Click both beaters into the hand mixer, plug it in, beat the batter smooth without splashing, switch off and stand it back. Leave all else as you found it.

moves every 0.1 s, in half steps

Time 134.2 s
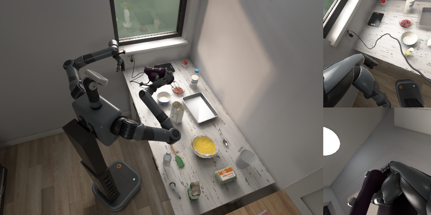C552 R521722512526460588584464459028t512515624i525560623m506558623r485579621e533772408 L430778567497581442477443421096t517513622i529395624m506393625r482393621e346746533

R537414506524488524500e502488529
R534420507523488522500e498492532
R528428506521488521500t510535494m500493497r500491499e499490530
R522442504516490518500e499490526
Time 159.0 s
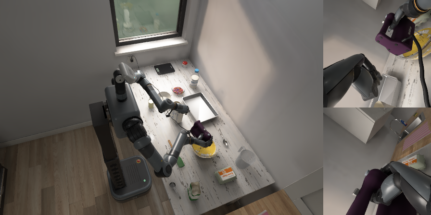C552 R613825439580498561561506421027t516518624i525563623m506559624r484581621e519794360 L570826495541587529409535524000t523457581i523453624m506456575r487459567e469783554

Rr497493499
Rr497493499
Rr497493499
R504494495r497494500
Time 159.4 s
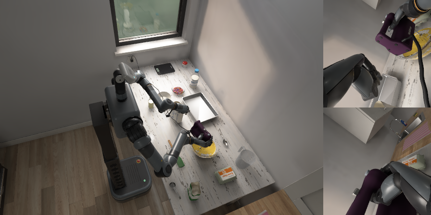C552 R613825439580498561561506421027t516518624i525563623m506559624r484580620e519794360 L570826495541587529409535524000t523457581i523453624m506456575r487459567e469783554

R519494487r497494500
R534494480r497494500
R545496484r497494500
R544496501r497494500
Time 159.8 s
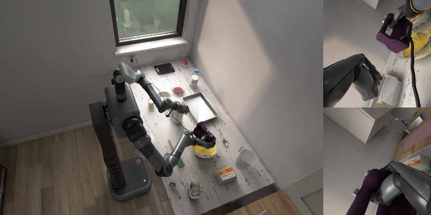C552 R620824437580497561561505421027t516518624i525563623m506559624r484581621e521793361 L570826495541587529409535524000t523457581i523453624m506456575r487459567e469783554

R530496525r497494500
R515496543r497493500
R502494547r497493500e517504534
R493494543r497493500e512502526
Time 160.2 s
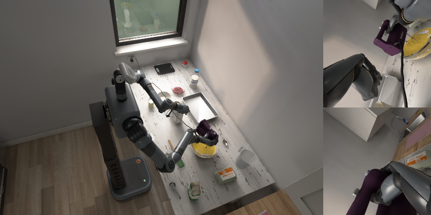C552 R625825444580498560560505421027t516518624i525563623m506559624r484581621e525795369 L571826495541587529409534524000t523457581i523453624m506456575r487459567e469782554

R487494536r497493499e508504521
R485494528r497493499e501506516
R478494527r497493499e499506513
R472494527r497494500e498508510
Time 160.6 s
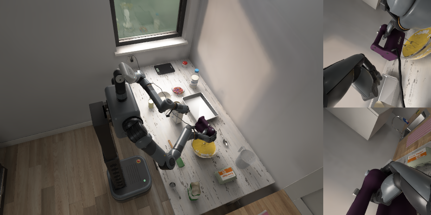C552 R622825451580498560560505421027t516518624i525563623m506559624r484580620e525796373 L570826495541587529409534524000t523457581i523453624m506456575r487459567e469782554

R466494526r497494500e496508505
R459494521r497494500e492508498
R451494515r497494500e486508491
R453494498r497494500e484506482 L496496498
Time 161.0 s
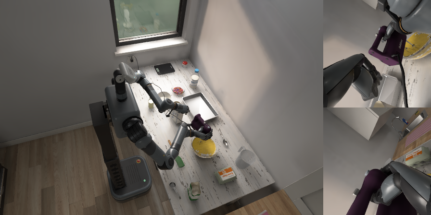C552 R615825456580498560560505421027t516518624i525563623m506559624r484581620e523798373 L570827495541587529409534524000t523457581i523453624m506456575r487459567e469783554

R464494472r497494500e483498466
R479496455r497493500e486490458
R492496452r497493500e490488460
R501496456r497493500e494488466
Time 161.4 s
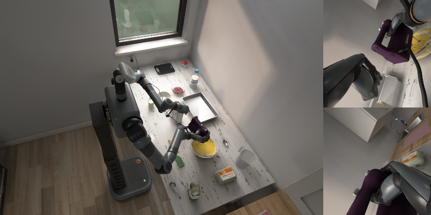C552 R609824450580498561561505421027t516518624i525563623m506559624r484581621e520797366 L570826495541587529409535524000t523457581i523453624m506456575r487459567e469782554

R506494463r497493500e498486472
R511496468r497493499e500486480
R516496470r497493499e503488484
R523494471r497493500e506488487
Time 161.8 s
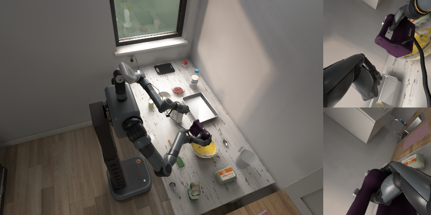C552 R612825441579498561561505421027t516518624i525563623m506559624r484580620e519795361 L570826495541587529409535524000t523457581i523453624m506456575r487459567e469782554

R528494473r497494500e508488493
R536496479r497494500e512488499
R544496485r497493500e516490508
R541496502r497493500e521494516
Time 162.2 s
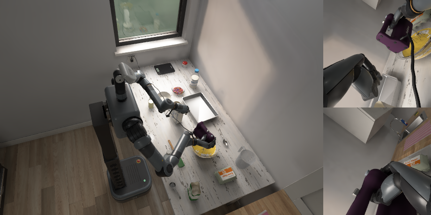C552 R620825436580497561561506421027t516518624i525563623m506559624r484581621e521793361 L570826495541587529409535524000t523457581i523453624m506456575r487459567e469782554

R530494525r497493500e521502530
R515494543r497493500e518508537
R503494546r497493499e514508535
R494494541r497493499e510506527
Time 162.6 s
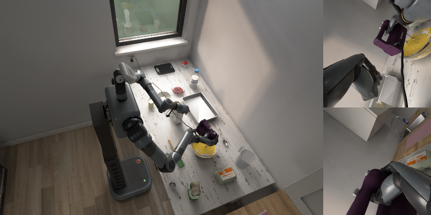C552 R625825443580497560561505421027t516518624i525563623m506559624r484581621e525794369 L571826495541587529409534524000t523457581i523453624m506456575r487459567e469782554

R486494535r497493500e506506520
R482494529r497494500e503506517
R478494527r497494500e500506513
R474494527r497493500e498508510
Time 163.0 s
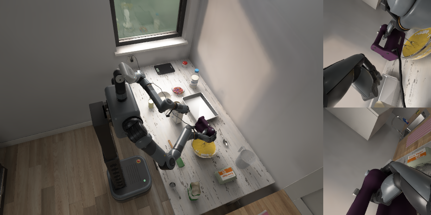C552 R622824451580498560560505420027t516518624i525563623m506559624r484581621e525796373 L570826495541587529409535524000t523457581i523453624m506456575r487459567e469782554

R468494527r497493500e495508506
R459494521r497493500e491508500
R452494513r497493500e488508492
R451496497r497493499e485506480
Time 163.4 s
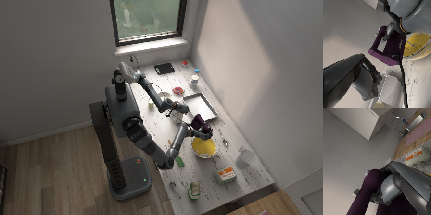C552 R614824456580498560560505421027t516518624i525563623m506559624r484581621e523798373 L570826495541587529409534524000t523457581i523453624m506456575r487459567e469782554

R463496471r497493499e483498466
R479494455r497493500e486492458
R492496452r497494500e490488460
R502496459r497494500e495486469
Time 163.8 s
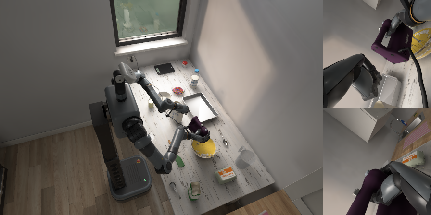C552 R609824449580498560561505421027t516518624i525563623m506559624r484581621e520797365 L570826495541587529409535524000t523457581i523453624m506456575r487459567e469783554

R508496464r497493500e498486475
R511494468r497493500e499488478
R514496469r497493500e501488483
R516494476r497493500e503488488
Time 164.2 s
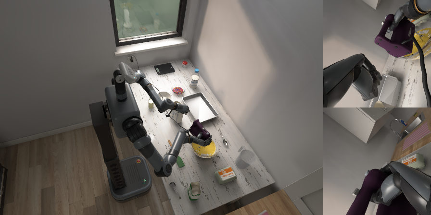C552 R612825441579498561561505421027t516518624i525563623m506559624r484581621e519794361 L570826495541587529409535524000t523457581i523453624m506456575r487459567e469782554

R508494488r497493499e503494495
R500496496r497493499e504498497
Rr497493500e503498499
Rr497494500
